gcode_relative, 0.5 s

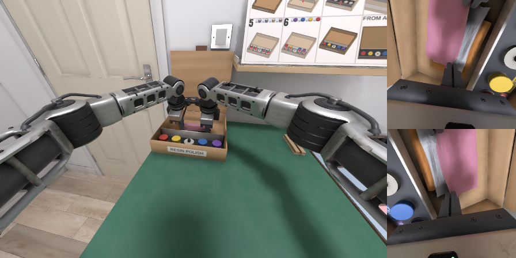R 625 -34 46, 31 -4 -95, 94 -13 31, 2. L 644 87 48, 31 -5 -95, -94 14 -32, 2. Base. Head 3 33. Camera 129 5 366, 84 4 -55, 5 -100 0

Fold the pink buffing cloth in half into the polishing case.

T1 G91 G1 X-4.3 Y0.6 Z-3.4 A0.4 B1.8 C0.0 S4.1
T2 G91 G1 X-4.9 Y0.6 Z-3.5 A0.0 B1.8 C0.0 S2.0
